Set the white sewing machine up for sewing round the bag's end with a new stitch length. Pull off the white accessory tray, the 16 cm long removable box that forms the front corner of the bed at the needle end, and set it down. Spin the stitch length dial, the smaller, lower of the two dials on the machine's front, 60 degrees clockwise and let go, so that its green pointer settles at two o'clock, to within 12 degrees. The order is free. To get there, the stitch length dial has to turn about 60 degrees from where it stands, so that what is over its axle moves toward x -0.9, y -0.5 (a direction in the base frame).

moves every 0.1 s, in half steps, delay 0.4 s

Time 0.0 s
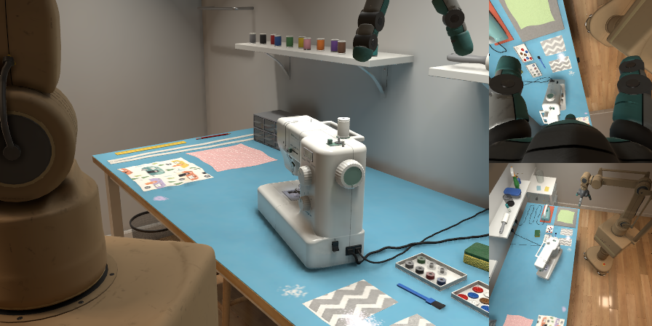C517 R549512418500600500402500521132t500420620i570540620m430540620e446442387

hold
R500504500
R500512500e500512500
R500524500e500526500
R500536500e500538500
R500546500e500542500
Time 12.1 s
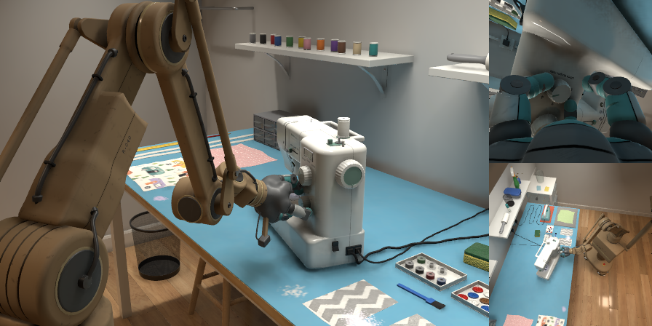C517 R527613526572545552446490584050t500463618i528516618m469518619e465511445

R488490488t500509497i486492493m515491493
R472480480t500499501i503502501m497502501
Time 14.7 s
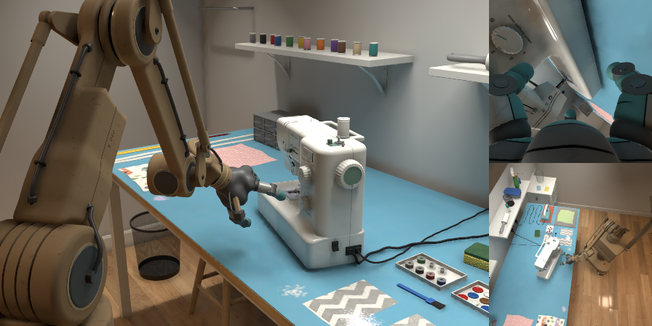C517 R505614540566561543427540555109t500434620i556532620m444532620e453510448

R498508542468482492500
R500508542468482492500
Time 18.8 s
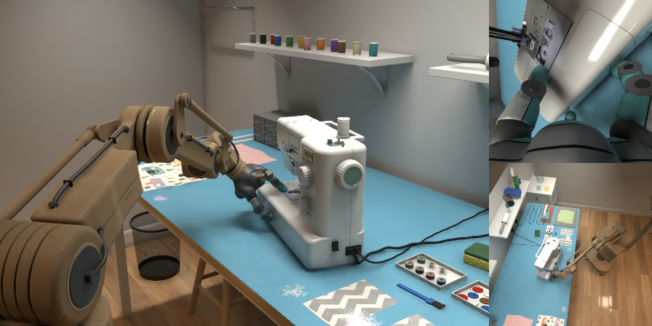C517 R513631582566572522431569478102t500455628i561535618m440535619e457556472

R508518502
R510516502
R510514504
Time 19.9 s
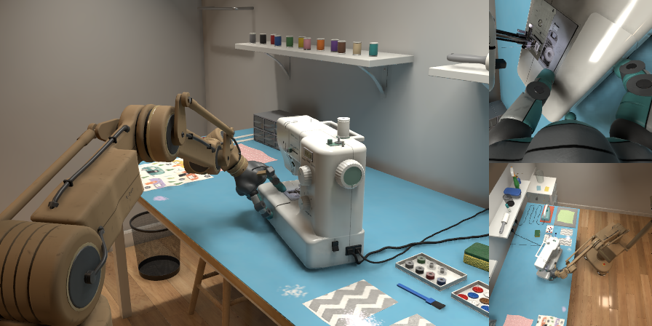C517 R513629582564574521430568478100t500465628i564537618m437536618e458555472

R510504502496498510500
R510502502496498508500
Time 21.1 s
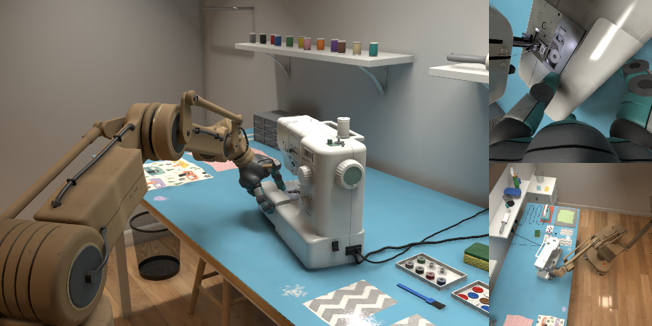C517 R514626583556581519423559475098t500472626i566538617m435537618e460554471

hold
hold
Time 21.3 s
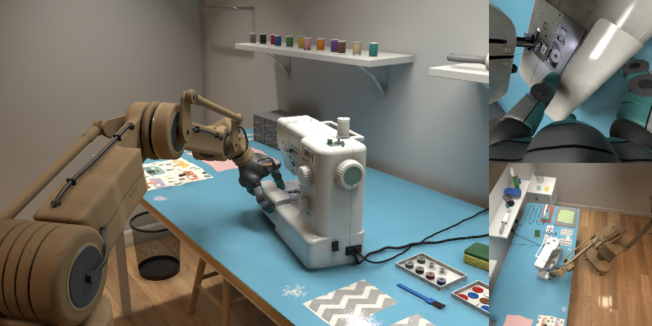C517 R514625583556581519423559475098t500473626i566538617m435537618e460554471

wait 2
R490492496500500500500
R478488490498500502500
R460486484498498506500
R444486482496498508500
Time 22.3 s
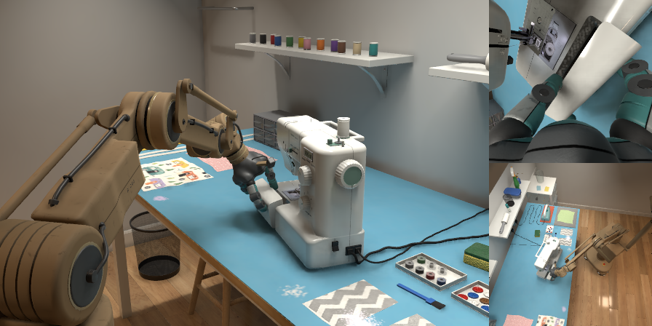C517 R507623580553583518421556474095t500476625i565538617m435538617e457546470

R446514482496500510500
R460514486496500508500
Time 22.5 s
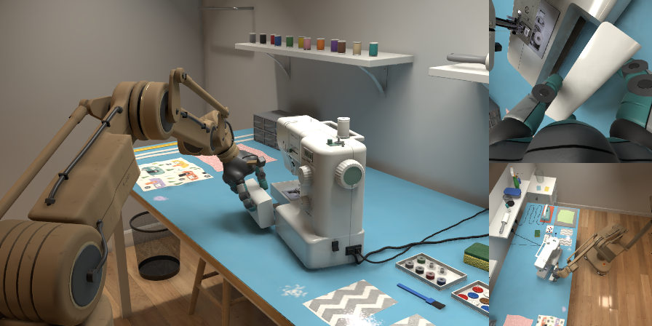C517 R500623578550585517419552474095t500477625i565538617m435538617e455542468

R478516492
R492518496
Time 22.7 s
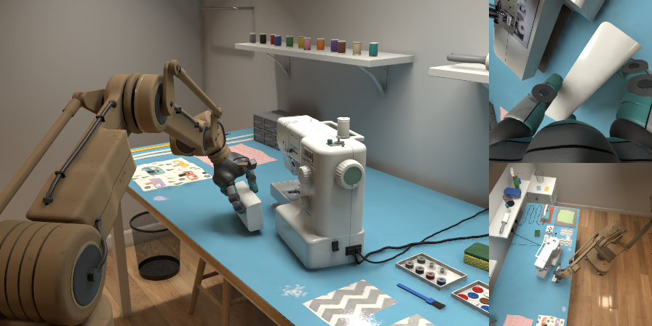C517 R493625575546587516417549473095t500477625i565538617m435538617e453539468

R500514500
R500512500
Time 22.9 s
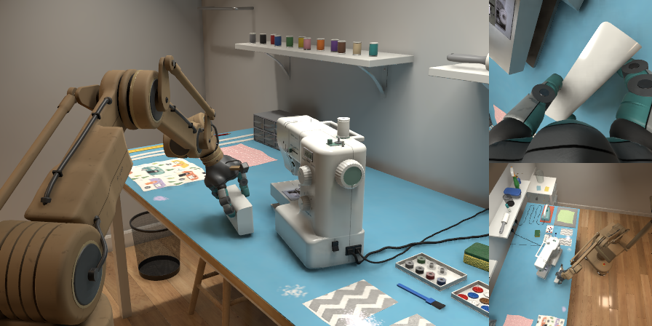C517 R488626574544589514416546472095t500477625i565538617m435538617e451539468

R502514500
R502516500
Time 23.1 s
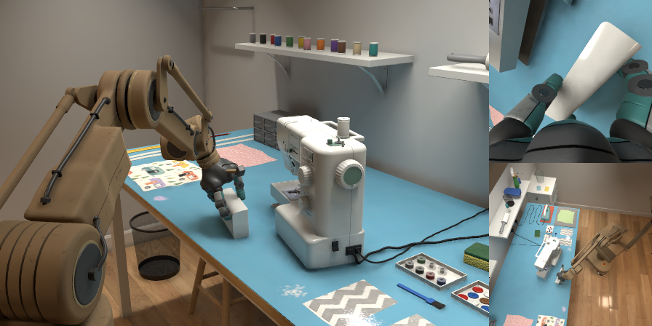C517 R487628573543589514415545472095t500476625i565538617m435538617e451539468

hold
R500516500
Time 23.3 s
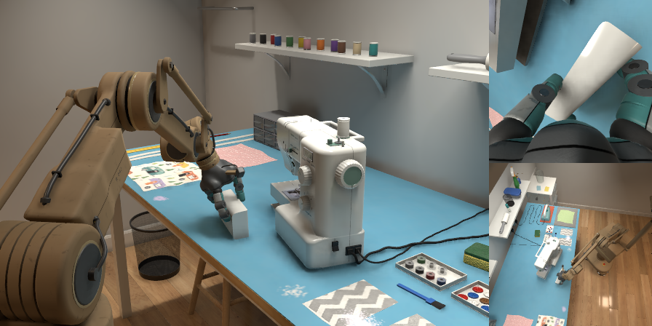C517 R487628573543589514415545472095t500476625i565538617m435538617e451540468

Rt500525486
Rt500527485
R504516502t500521489i494496502m506497502
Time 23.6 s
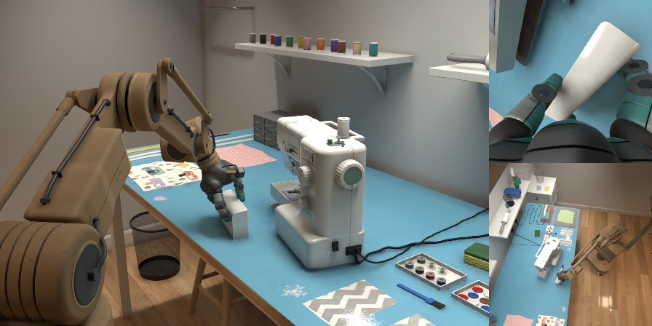C517 R487629573543589514415545472095t500476625i565538617m435538617e451540468

R504514502t500507497i498499501m502499501
R504512502t500499500i500500501m500500501
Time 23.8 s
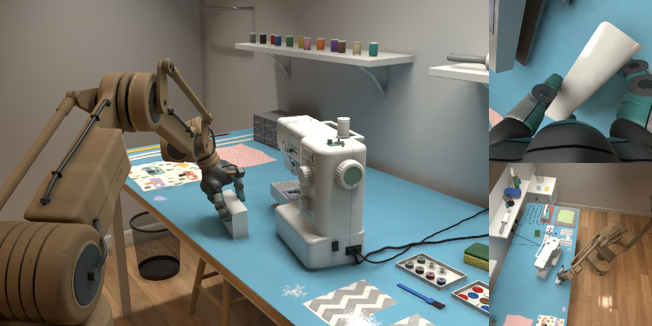C517 R487629573543589514415545472095t500477625i565538617m435538617e451540468

Rt500499500i501500500m499500500
R502506502t500500499
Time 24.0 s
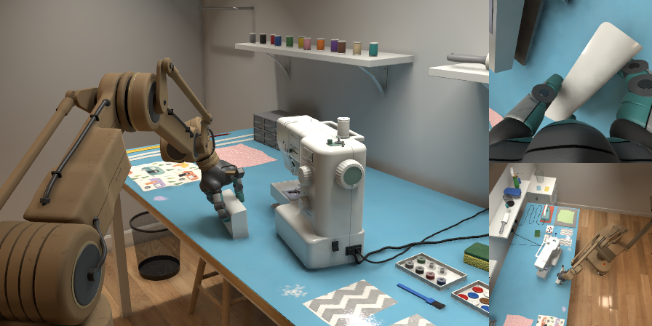C517 R487629573543589514415545472094t500478625i565538617m434538617e451540468

R500500500t500501499i501500500m499500500
R500498500t500499499i503502500m497502500
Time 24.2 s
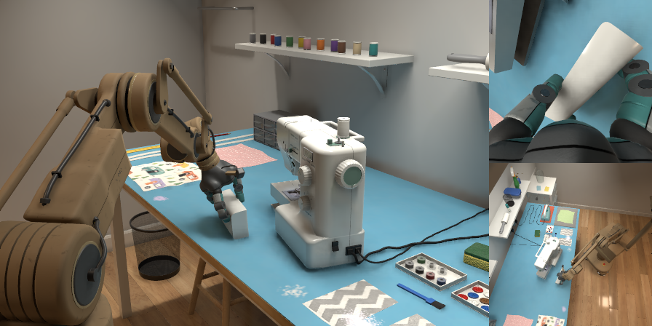C517 R487629573542590514415544472096t500476625i565538617m434538617e451540468

R502496500t500496497i505503501m495503501
R502492500t500491495i506503501m495503501
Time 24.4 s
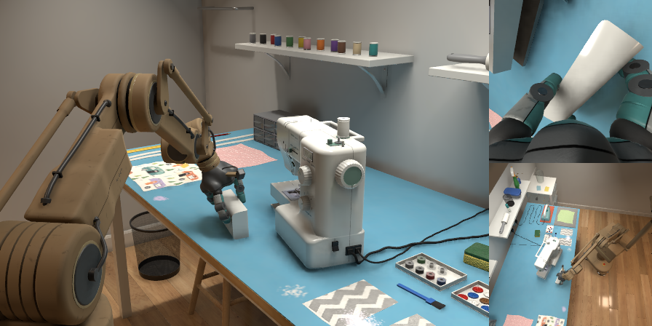C517 R487630573543589514415545472099t500474626i566538617m433538617e451540468

R500484498t500488494i502501502m498501502
R498476498t500485496i499499502m502499502
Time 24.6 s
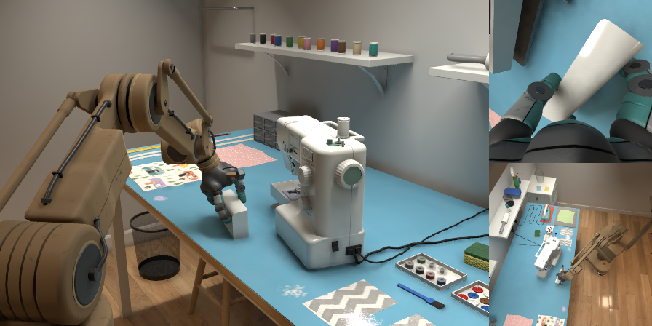C517 R487630573543589514415545472099t500474625i567539617m433539617e451540468

R494462498t500483498i497498502
R488446496t500480500m503498502
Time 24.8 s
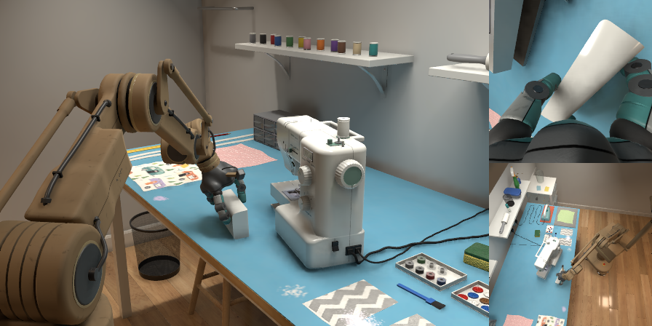C517 R487629574543589514415545472106t500472624i571541617m429541617e451540468

R480428492t500478500i498499501
R472416490t500477500
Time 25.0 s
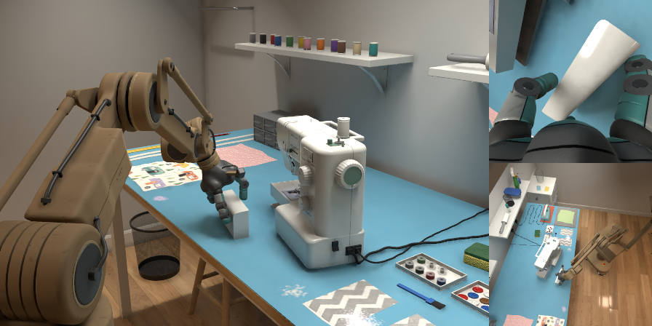C517 R487628573543589514415545472115t500465620i573542617m427542617e451539468

R468418488t500478500
R468428488t500481500
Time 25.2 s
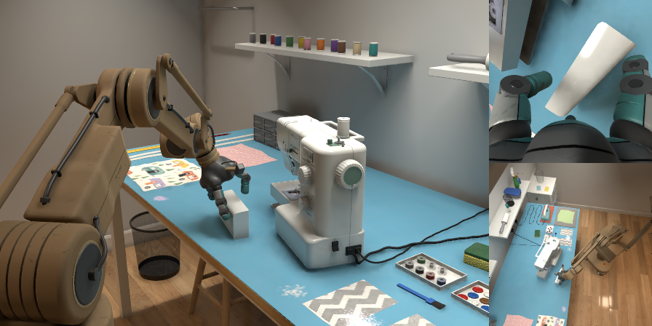C517 R487623573543589514415545472117t500455619i571541619m431540620e450535466

R476448492
R486468496
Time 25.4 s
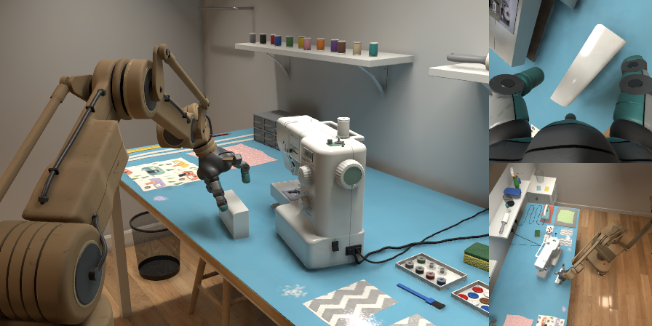C517 R484615572543589514415545472124t500443620i570541619m431540620e449530464

R494486498t500498500
Rt500499500
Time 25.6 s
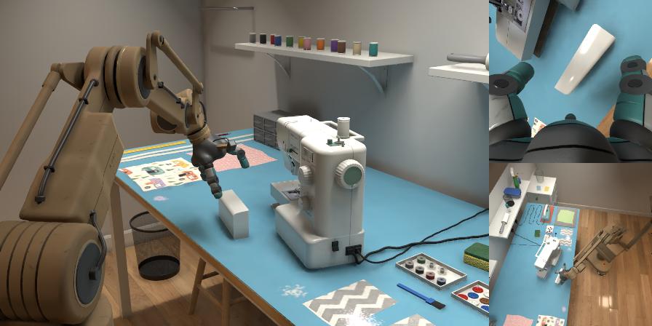C517 R481607571543589514415545472132t500429620i570540619m431540620e447525461

hold
hold
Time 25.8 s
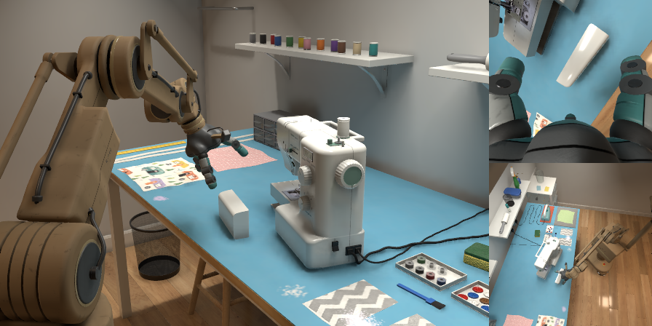C517 R478602570543589514415545472132t500421620i570540619m431540620e446523460

hold
hold
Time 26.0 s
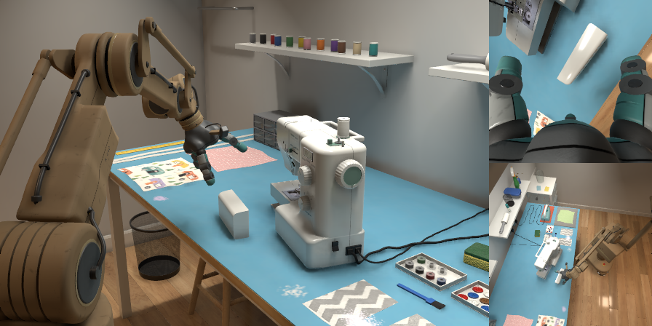C517 R478601570543589514415545472132t500420620i570540619m431540620e446523459

hold
hold
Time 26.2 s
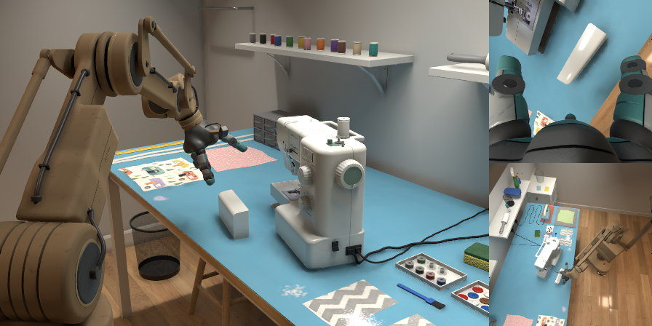C517 R478601570543589514415545472132t500419620i570540619m431540620e446523459

hold
hold
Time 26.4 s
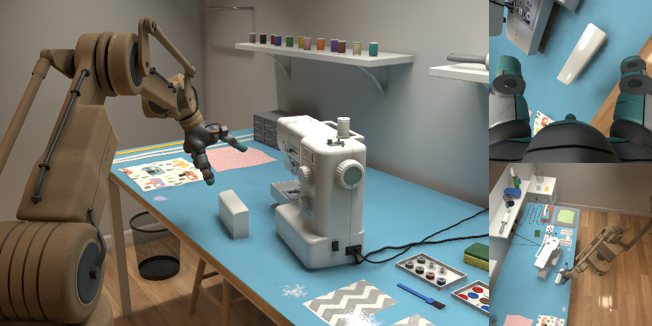C517 R478601570543589514415545472132t500419620i570540619m431540620e446523459

hold
hold
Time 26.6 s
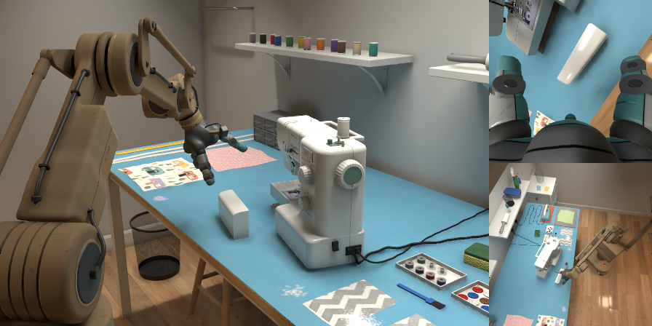C517 R478601570543589514415545472132t500419620i570540619m431540620e446523459

hold
hold
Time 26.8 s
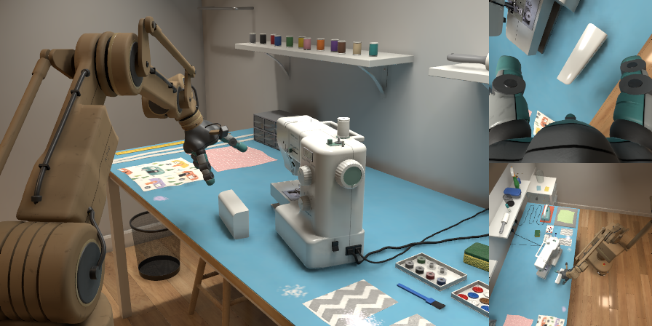C517 R478601570543589514415545472132t500419620i570540619m431540620e446523459

done
